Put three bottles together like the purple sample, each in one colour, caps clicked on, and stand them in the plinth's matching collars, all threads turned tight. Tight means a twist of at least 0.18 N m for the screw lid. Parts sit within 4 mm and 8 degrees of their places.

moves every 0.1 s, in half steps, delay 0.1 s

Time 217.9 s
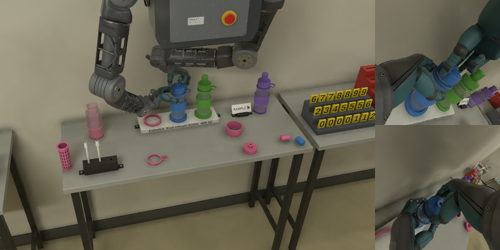C538 R491750644503600498579499562054t515515625i524584626m506584625r490542556e559687611 L492763645592530526527499404060t515490624i523416625m507415625r490456556e435688548

R502500500500514500500
Rt500517497i500492499r500501500
R500500500
hold
Rt500512498i499494500m500495499
Rt500504500i500498500m500498500e502498509
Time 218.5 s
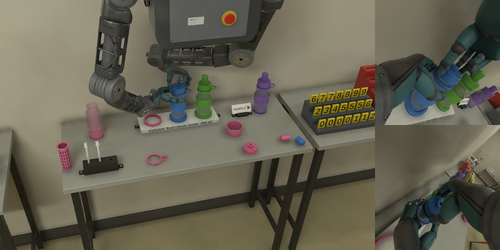C538 R491750644503600498584499554054t515515624i524584625m506584625r490543556e555687612 L492763645592530526527499404060t515490624i523416625m507415625r490456556e435688548

Rt500499500i500501500m500501500
Rt500497500i500503500m500503500
R500500500500498500500t500496500i500505500m500506500
R500500500500488500500t499490500i500507500m500507500r500498504
R500500500500472500500i499503500m500503500r500499505e523500518
